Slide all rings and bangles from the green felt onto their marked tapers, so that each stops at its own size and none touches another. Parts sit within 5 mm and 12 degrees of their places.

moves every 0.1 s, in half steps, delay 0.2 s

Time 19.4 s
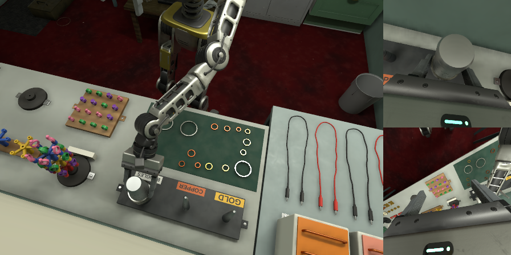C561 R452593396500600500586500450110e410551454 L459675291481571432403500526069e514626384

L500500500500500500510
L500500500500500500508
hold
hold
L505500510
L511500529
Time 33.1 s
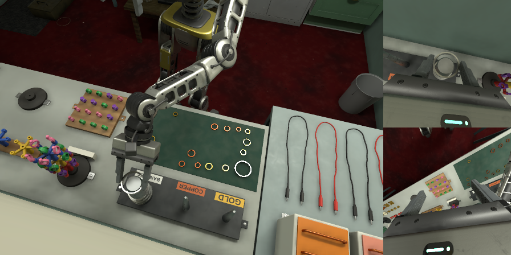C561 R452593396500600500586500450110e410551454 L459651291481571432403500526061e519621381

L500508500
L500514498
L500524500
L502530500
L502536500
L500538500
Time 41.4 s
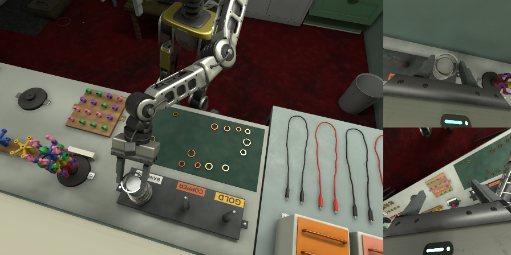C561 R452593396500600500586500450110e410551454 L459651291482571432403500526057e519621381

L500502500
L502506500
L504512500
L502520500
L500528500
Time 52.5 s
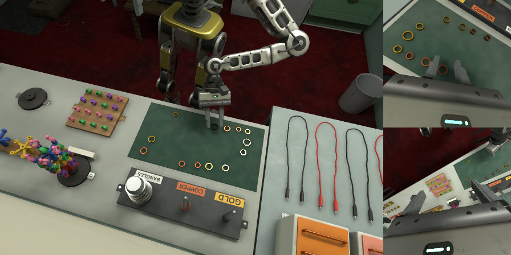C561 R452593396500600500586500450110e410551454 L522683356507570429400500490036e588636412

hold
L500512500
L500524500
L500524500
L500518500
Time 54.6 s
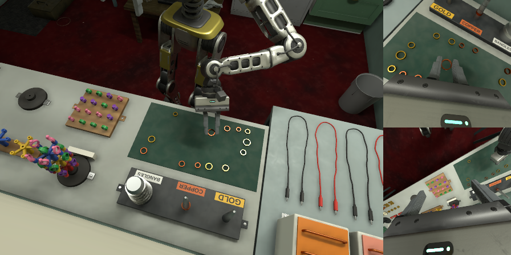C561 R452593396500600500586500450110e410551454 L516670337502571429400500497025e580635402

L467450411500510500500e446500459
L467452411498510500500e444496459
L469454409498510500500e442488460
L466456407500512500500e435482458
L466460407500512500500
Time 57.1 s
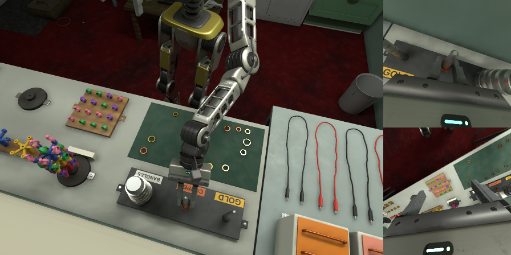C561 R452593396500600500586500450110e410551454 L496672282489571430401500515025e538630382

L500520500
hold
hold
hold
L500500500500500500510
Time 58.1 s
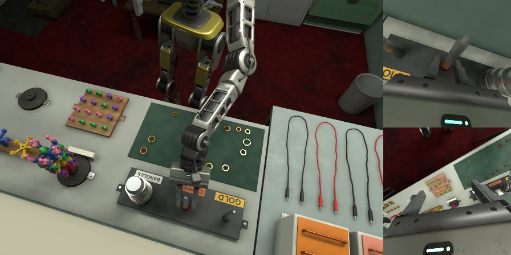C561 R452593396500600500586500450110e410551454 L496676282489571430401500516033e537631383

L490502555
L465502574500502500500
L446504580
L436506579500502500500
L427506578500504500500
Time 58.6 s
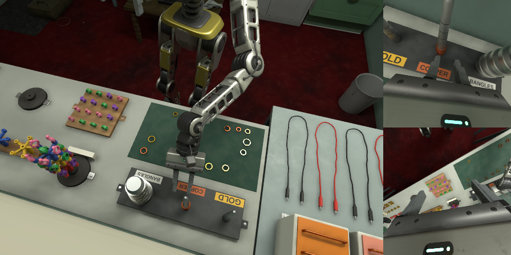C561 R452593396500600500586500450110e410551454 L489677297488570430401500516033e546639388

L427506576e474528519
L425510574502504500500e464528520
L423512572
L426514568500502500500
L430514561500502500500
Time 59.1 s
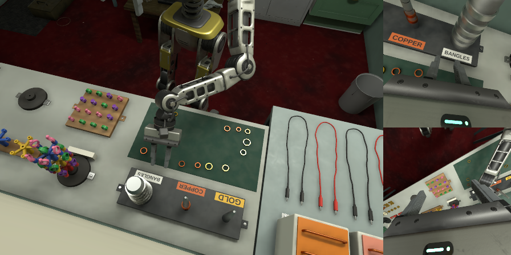C561 R452593396500600500586500450110e410551454 L469679318486571431402500519033e539646393

L443518550500502500500
L461520534500502500500
L480518520
hold
hold
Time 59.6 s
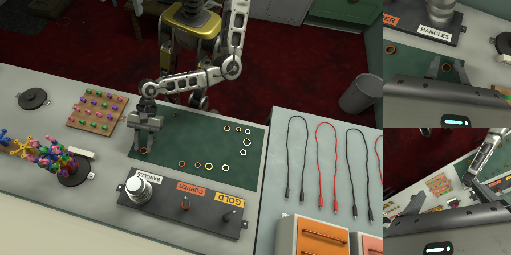C561 R452593396500600500586500450110e410551454 L456684330485571431402500521033e530649397

hold
hold
L500512500
L502524500
L502524500
L500516498
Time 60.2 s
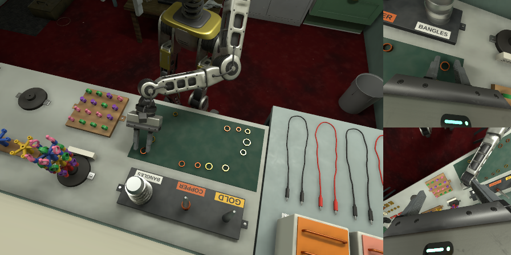C561 R452593396500600500586500450110e410551454 L456686330485571431402500521033e530650397

L498508500
hold
hold
L500500500500500500467
hold
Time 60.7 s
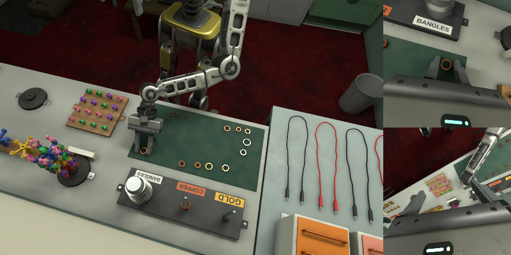C561 R452593396500600500586500450110e410551454 L456689330485571431402500521033e530650398

hold
hold
L502498498
L505478493
L513456485
L525436469
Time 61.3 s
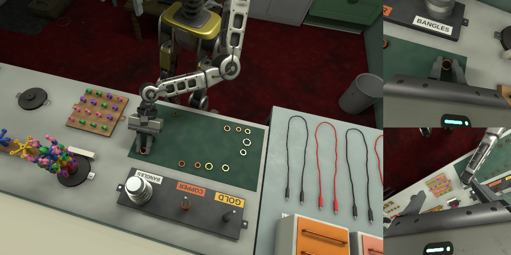C561 R452593396500600500586500450110e410551454 L456687330485571431402500521024e530650397

L536426456500498500500
L545424445
L548428441500498500500
L552432436
L554436434500498500500
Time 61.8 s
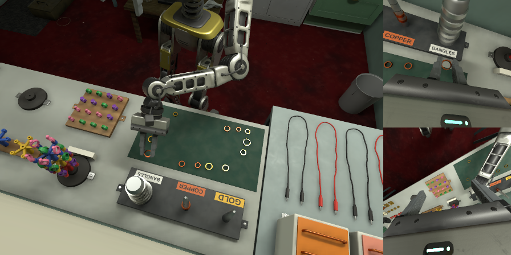C561 R452593396500600500586500450110e410551454 L466668317486571431402500520024e536642390

L555438432500496500500
L557442430e508466479
L559450428500498500500
L561458425500498500500
L561470427498496500500
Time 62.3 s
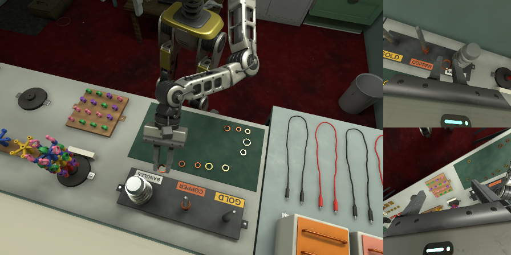C561 R452593396500600500586500450110e410551454 L482651298487571431402500518024e540632383

L555482432
L543496447
L529502465
L514504482
L503500494
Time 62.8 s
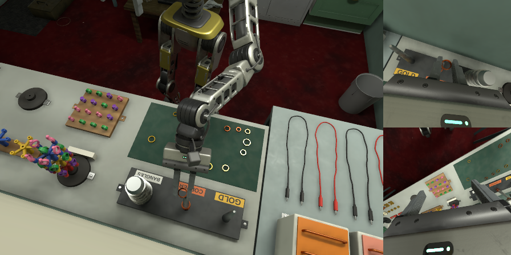C561 R452593396500600500586500450110e410551454 L495648282488571430401500516024e540624380

hold
hold
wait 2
L500506500
L500514500
L500526500
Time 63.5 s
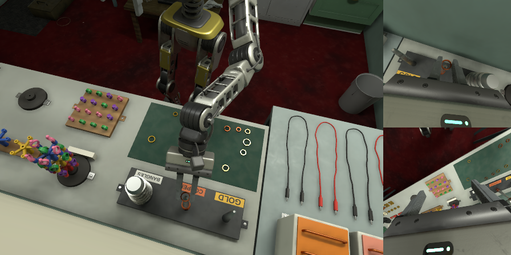C561 R452593396500600500586500450110e410551454 L496648282489570430401500516024e540624380

L500538500
L502552500
L500562500
L500562500
L500556500
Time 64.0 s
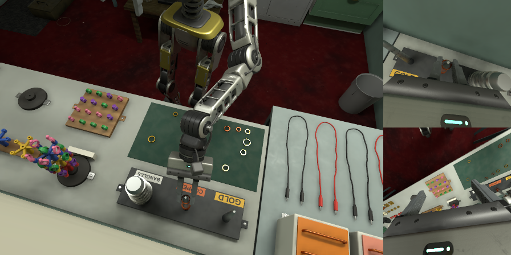C561 R452593396500600500586500450110e410551454 L496660281489570430401500516024e539628381

L500546500
L500536502
L500524500
L500516500
L500508500
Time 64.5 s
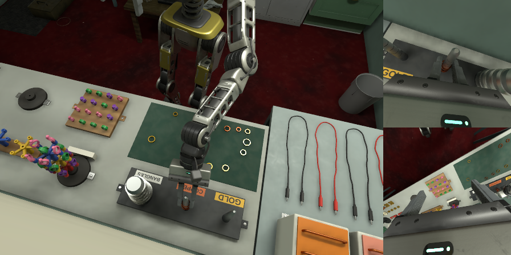C561 R452593396500600500586500450110e410551454 L496671282488570430401500516024e538631383

hold
hold
L500500500502500500510
L500500500502500500508
hold
hold
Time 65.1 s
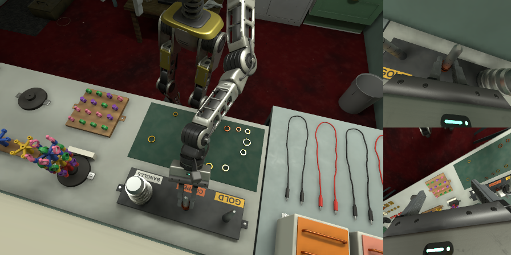C561 R452593396500600500586500450110e410551454 L496672282489571430401500516034e537631383

L503500510
L509500529
L521502552500498500500
L531504571500494500500
L540506582500488500500
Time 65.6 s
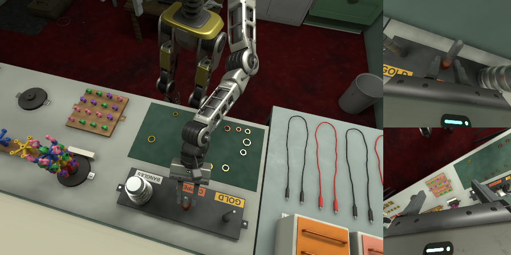C561 R451593396500600500586500450110e410551454 L497672286489571430401500516032e545635386

L545506586500484500500e575530543
L547508588500484500500e569524545
L549508588500484500500
L549508588500484500500
L549512588502482500500
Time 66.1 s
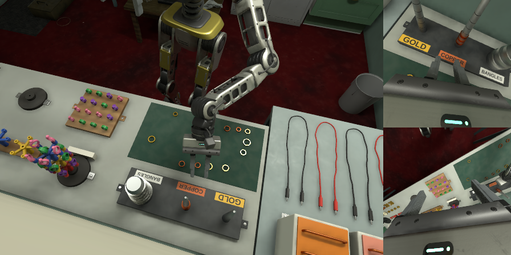C561 R452593396500600500586500450110e410551454 L508674309497570429400500504032e566641397

L551512585502482500500
L551512585500484500500
L551514585500484500500e551492543
L551516585500482498500
L548518582500484498500
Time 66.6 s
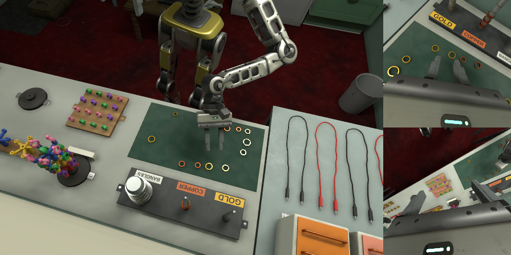C561 R452593396500600500586500450110e410551454 L522677333508570429401499489032e582640409

L546520574502486500500
L536524559502488500500
L524524540500490500500
L512518521
L505508508
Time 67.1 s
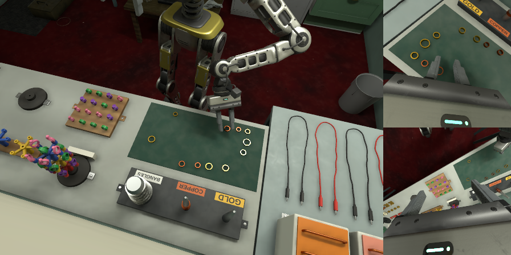C561 R452593396500600500586500450110e410551454 L533682352517571431403500476032e591636417

hold
hold
L500512500
L500524500
L500524500
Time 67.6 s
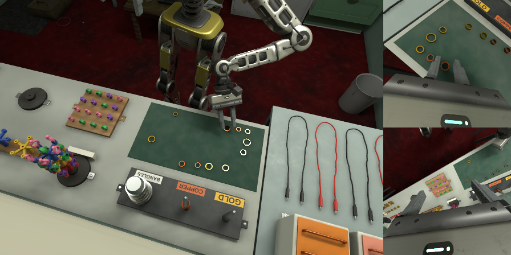C561 R452593396500600500586500450110e410551454 L534684354518571431403500475032e591636418

L500516500
L500510500
hold
hold
L500500500500500500468
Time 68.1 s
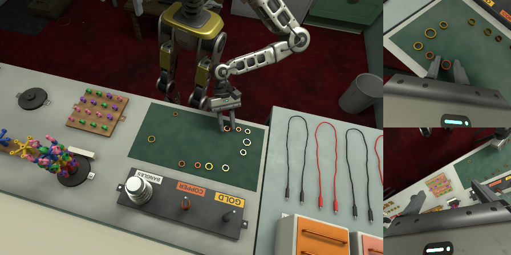C561 R452593396500600500586500450110e410551454 L534689354518571431403500475032e590638419

hold
hold
hold
L500496498
L495478490
L488458477500504500500
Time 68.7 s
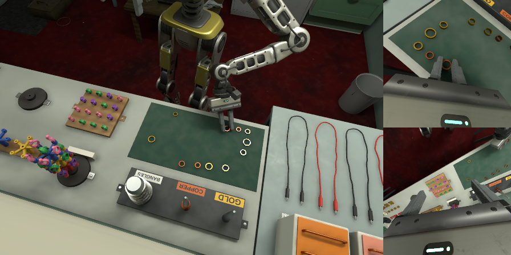C561 R452593396500600500586500450110e410551454 L534689354518571431403500475022e591638419

L475444454500510500500
L465436435500512500500
L460436424500514500500e464506457
L456438418500516500500
L453442416500516500500
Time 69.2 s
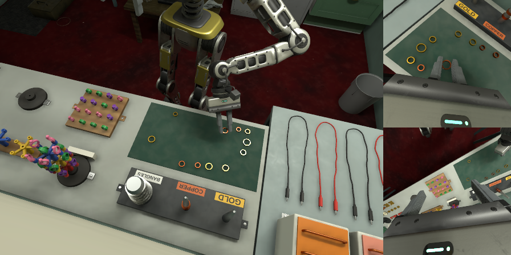C561 R452593396500600500586500450110e410551454 L528675343513571430402500481022e585637410

L453446416500516500500
L453448414500516500500
L453450412498516502500
L453452412498516502500
L453454410498516500500
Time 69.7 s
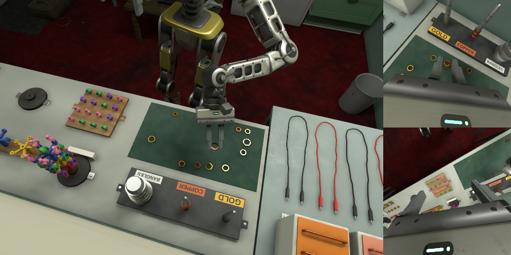C561 R452593396500600500586500450110e410551454 L516660319503571430400500496022e571636396

L451460411498518500500
L451466411500518500500
L453472412500514500500
L456482418498510500500
L465494437498506500500
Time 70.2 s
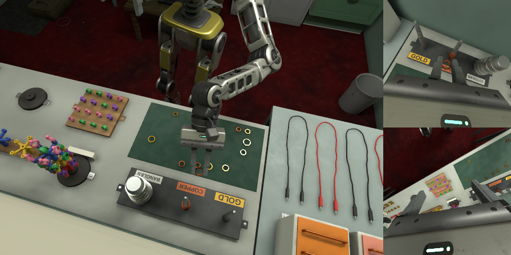C561 R452593396500600500586500450110e410551454 L502649294491571430401500512022e551629383

L477504456
L490506479
L497504494
hold
hold
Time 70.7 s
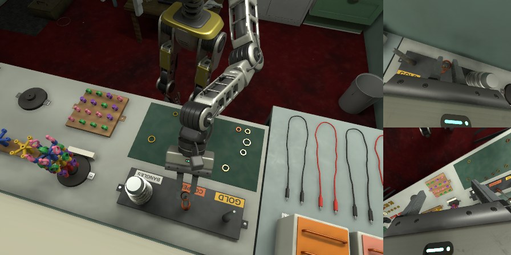C561 R452593396500600500586500450110e410551454 L495647282489571430401500516022e540623379

L500508500
L502516498
L502530498
L500544500
L500556500
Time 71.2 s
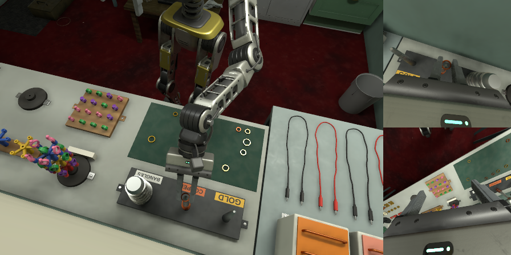C561 R452593396500600500586500450110e410551454 L496651281489571430401500516022e540625380

L500562500
L500556500
L500546500
L500530500
L500520500
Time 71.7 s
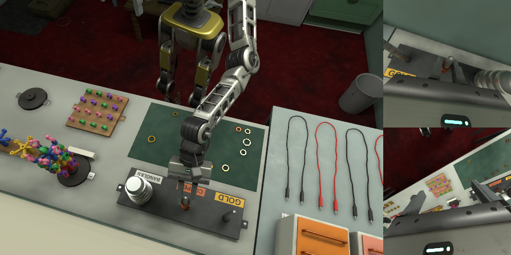C561 R452593396500600500586500450110e410551454 L496666281489571430401500516022e538629382

L500510500
hold
hold
L500500500500500500510
L500500500500500500509
hold
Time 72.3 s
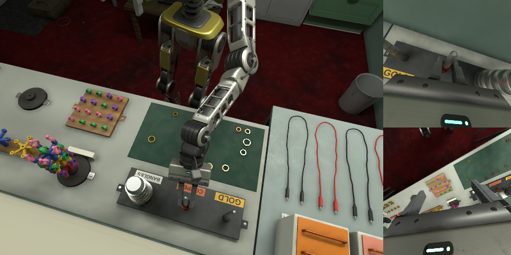C561 R452593396500600500586500450110e410551454 L496668281489571430401500516022e538630382

hold
L501502512
L503504532e528526515
L502510556
L498518577500502500500
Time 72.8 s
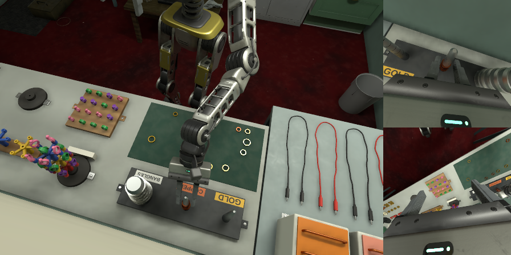C561 R452593396500600500586500450110e410551454 L496669285489571430401500516031e541633384

L491528587500504500500
L485536592500504500500
L483540588500504500500
L484542578502504500500
L486540562502504500500
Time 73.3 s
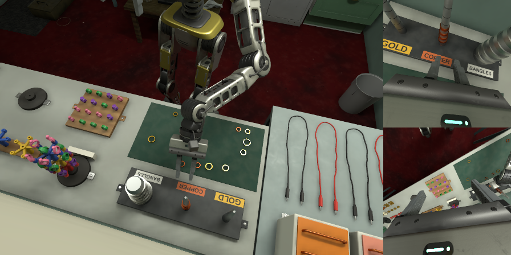C561 R452593396500600500586500450110e410551454 L493676308487570430402500519031e555643394

L490534541
L494522523500502500500
L497510510
hold
hold
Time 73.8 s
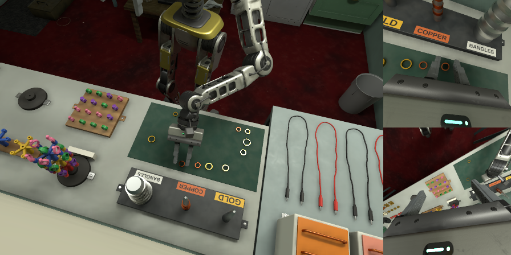C561 R452593396500600500586500450110e410551454 L491684318485571431402500521031e558647398

hold
L500512498
L500522500
L498524502
L500516500
L500508500
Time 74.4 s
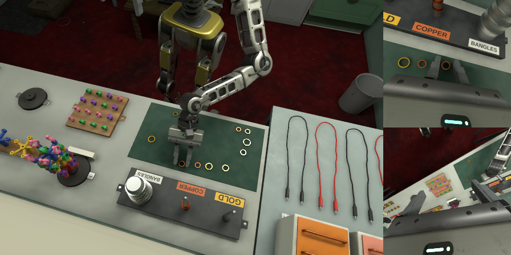C561 R452593396500600500586500450110e410551454 L491687318485571431402500521031e557648399

L500504500
hold
hold
L500500500500500500469
hold
hold
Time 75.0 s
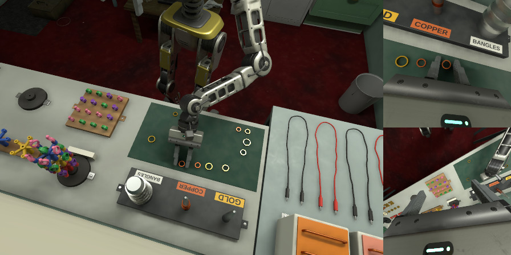C561 R452593396500600500586500450110e410551454 L491689318485571431402500521030e557648399

hold
L500498498
L500480496e498500498
L501458492
L502438480
L505422467500498500500
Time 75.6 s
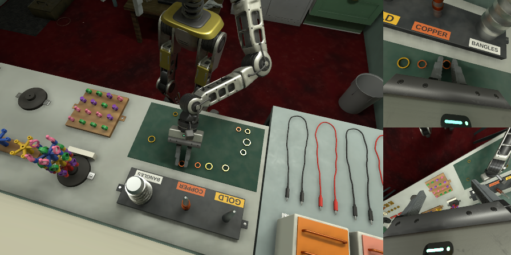C561 R452593396500600500586500450110e410551454 L491684317485571431402500521021e557647398

L504416459
L505418453500496500500
L509420447
L508422443500498500500
L507428435500496500500
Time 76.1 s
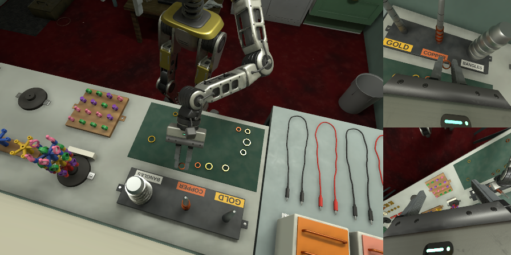C561 R452593396500600500586500450110e410551454 L492662306487571431402500519021e554638390

L507436431500496500500
L509454429
L509472431498498500500
L507490445
L506500461
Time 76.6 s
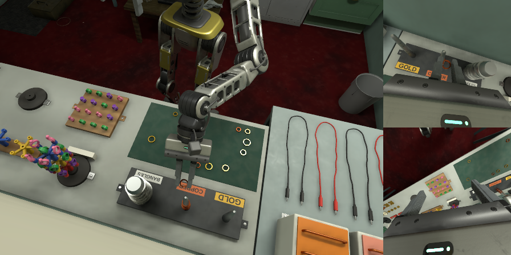C561 R452593396500600500586500450110e410551454 L495647287488571431401500516021e543627381

L502504480
hold
hold
hold
L502506500
L502514498
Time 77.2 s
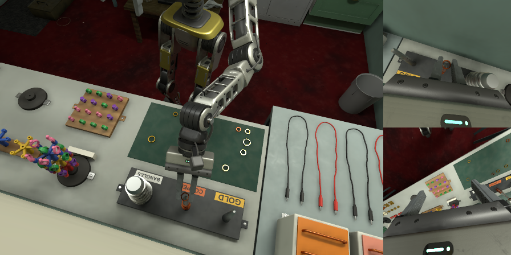C561 R452593396500600500586500450110e410551454 L495648282488570430401500516021e540624380

L502526500
L500536500
L500546500
L500550500
L500544500
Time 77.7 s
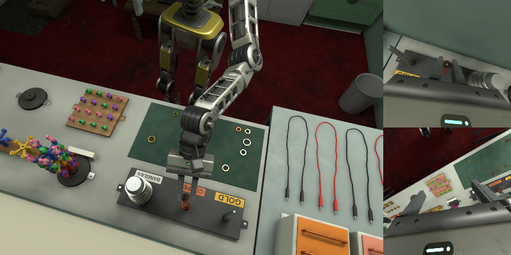C561 R452593396500600500586500450110e410551454 L496654281489570430401500516021e540627381

L500536500
L500524500
L500516500
hold
hold
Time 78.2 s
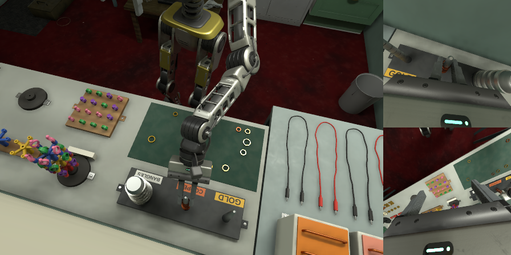C561 R452593396500600500586500450110e410551454 L496664282488570430401500516021e539629382

hold
L500502500502500500510
L500502500500500500509
L500502500500500500500
hold
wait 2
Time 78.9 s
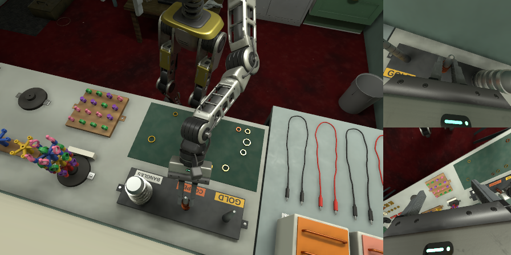C561 R452593396500600500586500450110e410551454 L496664282489571430401500516030e539629382

L503500512
L507502531
L514512555e549540527
L518526575e564546538
L523538586e573542543
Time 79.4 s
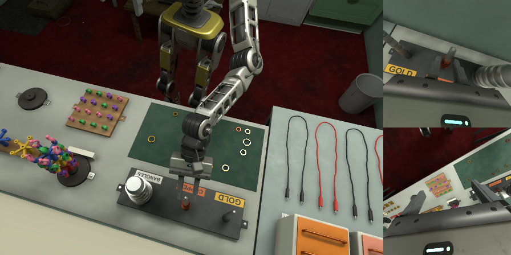C561 R452593396500600500586500450110e410551454 L497666288489571430401500516030e545634385

L525546588
L524552582
L522552574
L516548561
L512540539
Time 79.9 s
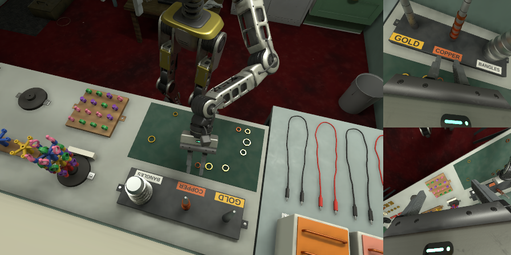C561 R452593396500600500586500450110e410551454 L503678311489570430401500516030e564643397

L508526519
L503512508
hold
hold
L498512500
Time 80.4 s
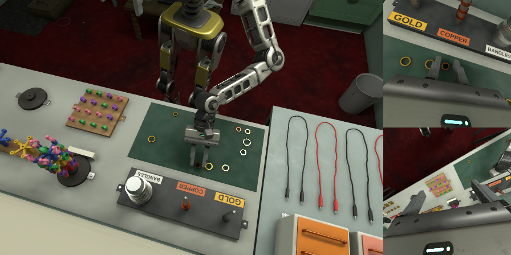C561 R452593396500600500586500450110e410551454 L505684317489571430401500516030e567645401

L498522500
L500522500
L502516500
L500510500
hold
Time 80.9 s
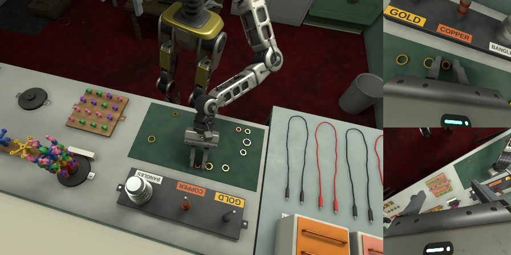C561 R452593396500600500586500450110e410551454 L505688317489571430401500516030e566646402

hold
L500500500500500500470
hold
hold
hold
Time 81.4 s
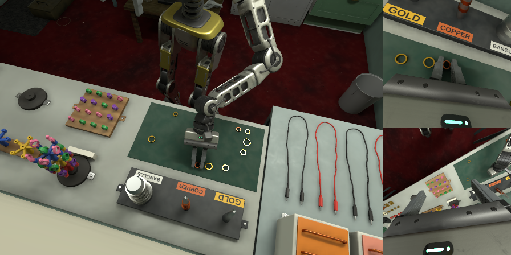C561 R452593396500600500586500450110e410551454 L505689317488571430401500516019e566646402

L500498500
L500480496
L497458490
L494436481
L493424471e485482473
L490418461
L487418455
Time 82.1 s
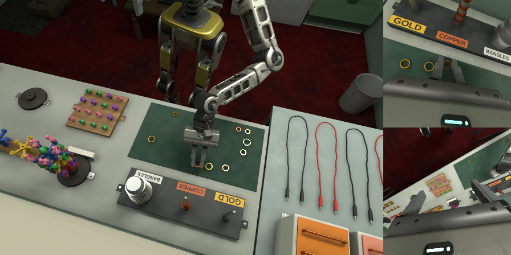C561 R452593396500600500586500450110e410551454 L504678314489571430401500516019e565643398

L487418449
L484422445
L482430438
L481436434
L481454432
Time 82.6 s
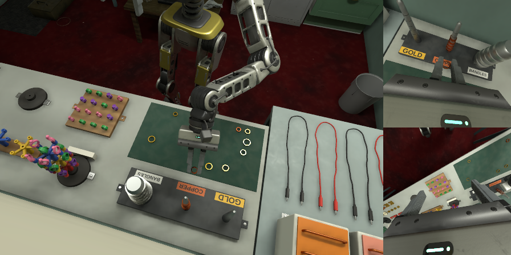C561 R452593396500600500586500450110e410551454 L500656300488571430401500516019e555634387

L481472434
L484490445
L490500461
L496504480
hold
